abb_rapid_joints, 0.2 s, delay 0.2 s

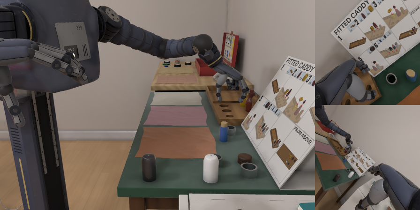R joints 87 114 -86 123 151 -50 -69, 359 -341 1032, 29 41 -87, 50 71 50, 96, tips 15 -12 123, 21 106 124, 4 106 125, -13 107 122, -28 104 102. L joints 38 63 -42 117 39 -80 61, 525 338 867, 0 0 -100, -95 -31 0, 58, tips 14 -10 124, 24 -83 125, 6 -83 126, -10 -40 66, -21 -39 60. Torso joints 638. Base. Camera 715 -664 1150, -42 86 -29, 90 43 -3
T_ROB_R: MoveAbsJ [86.6,113.9,-85.5,123.3,150.7,-50.2,-68.6], vmax, fine, tool0;
T_ROB_R: g_MoveTo 96.0;
T_ROB_R: Set_thumb [15.0,-12.0,123.1];
T_ROB_R: Set_index [21.1,105.7,124.2];
T_ROB_R: Set_middle [4.0,106.3,125.3];
T_ROB_R: Set_ring [-12.5,106.7,121.6];
T_ROB_R: Set_little [-28.1,104.4,102.2];
T_ROB_L: MoveAbsJ [38.4,63.1,-42.1,116.5,38.9,-80.3,61.0], vmax, fine, tool0;
T_ROB_L: g_MoveTo 57.9;
T_ROB_L: Set_thumb [14.4,-10.3,124.0];
T_ROB_L: Set_index [23.8,-83.3,125.3];
T_ROB_L: Set_middle [6.3,-83.2,125.5];
T_ROB_L: Set_ring [-9.6,-40.5,66.3];
T_ROB_L: Set_little [-21.3,-38.7,59.7];
Set_torso [637.6];
Set_base [0.0,0.0,0.0];

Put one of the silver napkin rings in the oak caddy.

T_ROB_L: MoveAbsJ [37.6,53.9,-46.6,113.6,30.2,-81.4,63.5], vmax, fine, tool0;
T_ROB_L: g_MoveTo 58.0;
T_ROB_L: Set_thumb [14.5,-11.2,124.0];
T_ROB_L: Set_index [23.8,-83.5,125.3];
T_ROB_L: Set_middle [6.3,-82.6,125.1];
T_ROB_L: Set_ring [-9.7,-40.6,66.1];
T_ROB_L: Set_little [-21.1,-38.6,59.8];
